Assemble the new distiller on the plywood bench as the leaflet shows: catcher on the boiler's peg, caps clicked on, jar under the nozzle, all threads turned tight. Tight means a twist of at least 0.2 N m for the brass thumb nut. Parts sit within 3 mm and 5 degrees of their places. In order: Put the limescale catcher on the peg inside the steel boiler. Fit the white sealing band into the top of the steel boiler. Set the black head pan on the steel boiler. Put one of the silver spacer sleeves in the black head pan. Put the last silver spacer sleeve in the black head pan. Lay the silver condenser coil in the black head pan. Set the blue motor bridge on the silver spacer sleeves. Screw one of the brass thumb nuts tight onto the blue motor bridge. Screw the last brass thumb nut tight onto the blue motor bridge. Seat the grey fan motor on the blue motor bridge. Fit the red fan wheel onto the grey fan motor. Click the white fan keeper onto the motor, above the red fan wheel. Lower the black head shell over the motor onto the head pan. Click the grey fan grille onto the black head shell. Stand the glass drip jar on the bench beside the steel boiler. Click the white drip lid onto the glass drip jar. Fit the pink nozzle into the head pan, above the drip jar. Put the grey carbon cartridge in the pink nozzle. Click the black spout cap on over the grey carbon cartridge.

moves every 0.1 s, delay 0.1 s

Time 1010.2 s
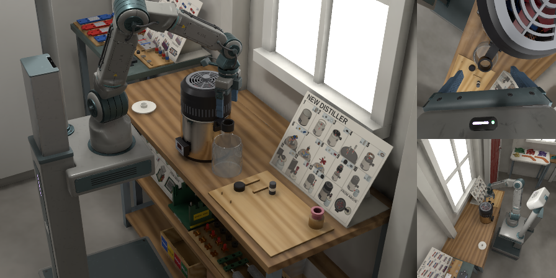C533 R519772726500600502541498591110e445676694

R485445518500503501500
R485456518500503501500e465491567
R485468518500503501500e470497569
R486476519500503500500e475502556
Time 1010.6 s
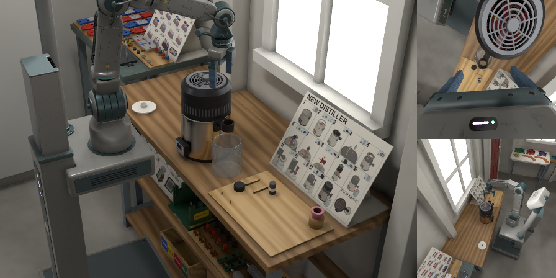C533 R513750733500600502545498589110e430671714

R484486520500503500500e478504542
R479505525500504500500e479505536
R474522533500505500500e477507534
R469531539500506500500e474510533
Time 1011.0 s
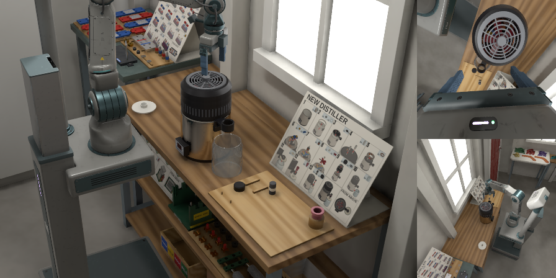C533 R506745742500600502549499587110e420672735

R465529543500507500500e470512533
R463520548500507500500e465515532
R461515551500507500500e463517530
R461517550500508500500e464518526
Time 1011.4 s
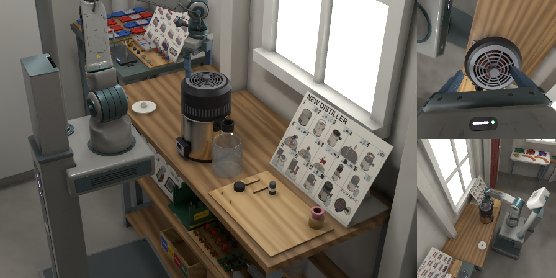C533 R492756759500600501557499582110e407677748

R463524548500508500500e468517523
R465531545500507500500e473517521
R467538542500506500500e477518520
R469542540501506500500e481519520
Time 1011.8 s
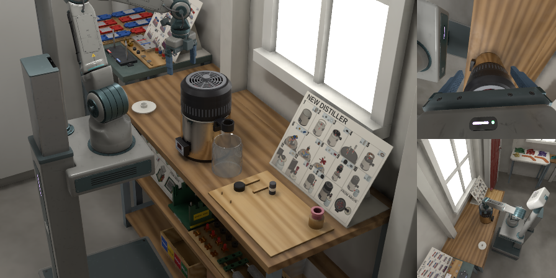C533 R476765779500600501565499576110e393684758

R470544539501506500500e483521521
R470543540500506500500e483523522
R469542540500506500500e482525522
R469541541501506500500e482527522
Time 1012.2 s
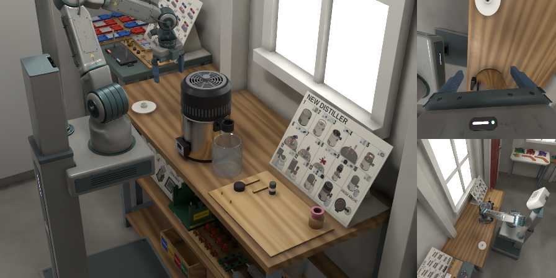C533 R463783795500600500572500570110e385693767

R469541541501506500500e482528521
R469541542500506500500e483530520
R468540542500506500500e483532519
R469540542501506500500e484533518
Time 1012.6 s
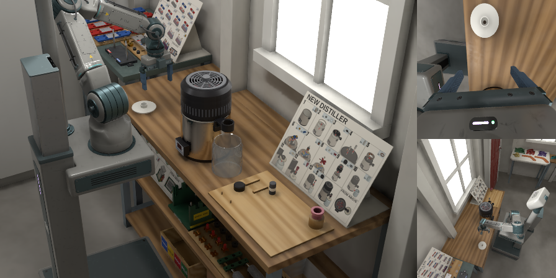C533 R448802813501600499579500562110e375709778

R470541541501505500500e486534518
R472542538501505500500e489534517
R478539530501504500500e492531515
R487532517
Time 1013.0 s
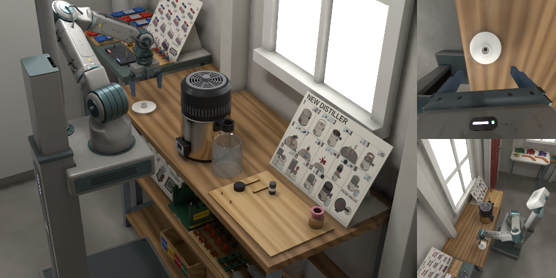C533 R437817827501600499583500556110e371720783

R496522507
R499511502
hold
hold
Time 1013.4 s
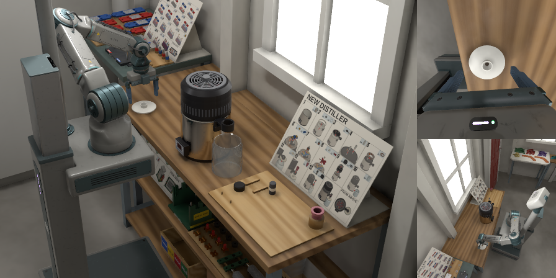C533 R433828832501600500584499554110e370727787

hold
hold
R501507501
R501515502
R501520502
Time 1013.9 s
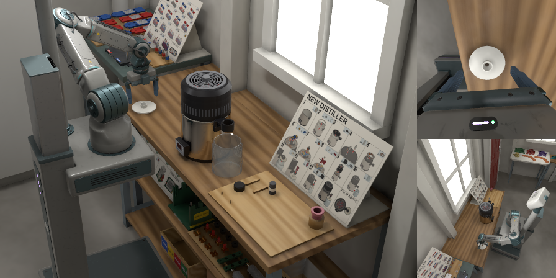C533 R433828832500600500584499555110e370727787

R500519502
R500517500
R500514500
R500509499
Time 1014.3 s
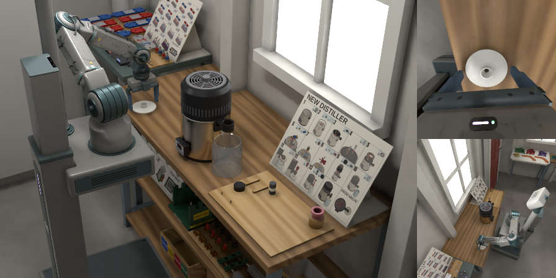C533 R433837833500600500584499555110e371732790

hold
hold
hold
R500499500500501500478
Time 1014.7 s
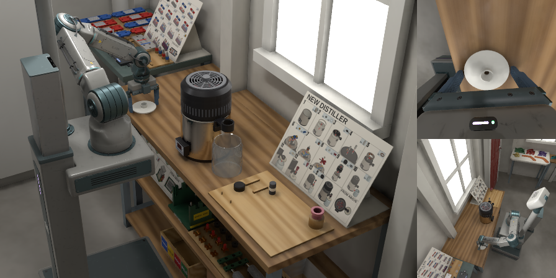C533 R433838832500600500584499555110e371733791

hold
hold
hold
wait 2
R500486500
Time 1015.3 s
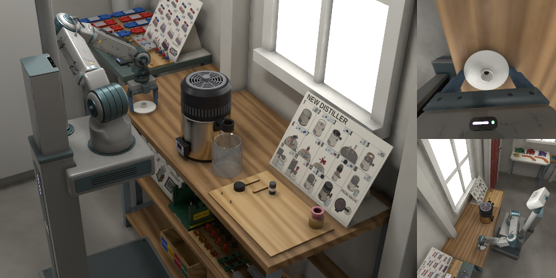C533 R433838832501600500584499554101e371733791

R500470500
R500450500
R500440499e497469480
R501437499e498470480
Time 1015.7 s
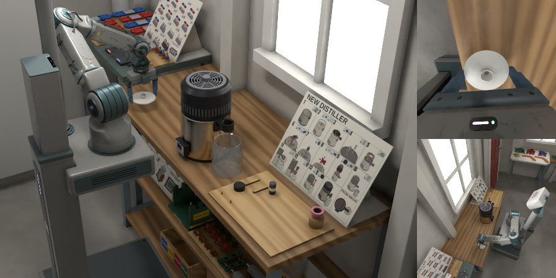C533 R433824833501600501584499554101e370726787

R506443498e502474484
R520460496e512481495
R536479492499499501500e523489507
R553492488e534495517
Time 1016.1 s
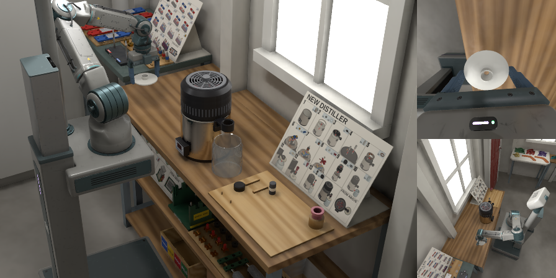C533 R438804831501600500584499554101e371715780

R563497485500499500500
R567500484
R568500484500499500500
R568500484500498500500
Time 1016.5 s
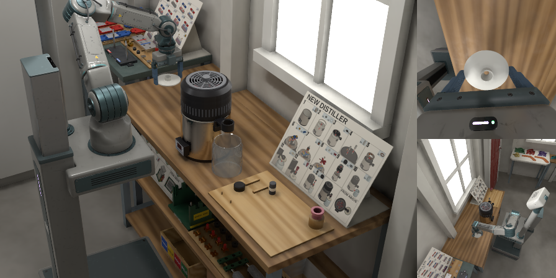C533 R464803826500600500583500555101e387713788

R568500482e551506517
R565500478500499499500
R564500475500499499500
R562500470500498500500
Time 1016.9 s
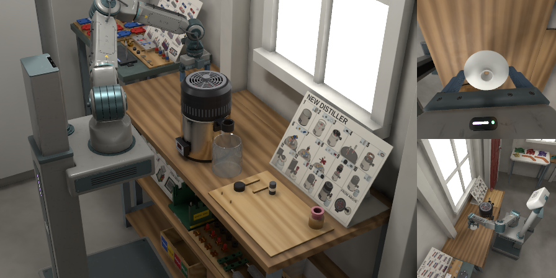C533 R491803819500600500582500557101e409715796

R560499465500497500500
R556499460500497500500
R553499456500497500500e548504494
R550500452500497500500e547504492
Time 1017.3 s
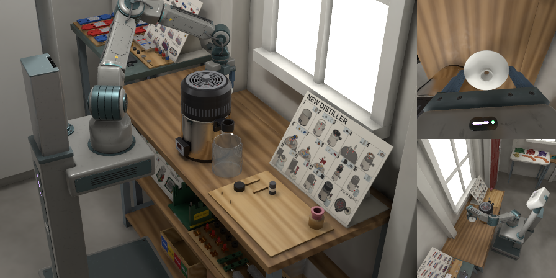C533 R516803805500600500580500560101e431716796

R547500449500497500500e545503488
R544500446500497499500
R542500445500497499500
R541500444500496500500
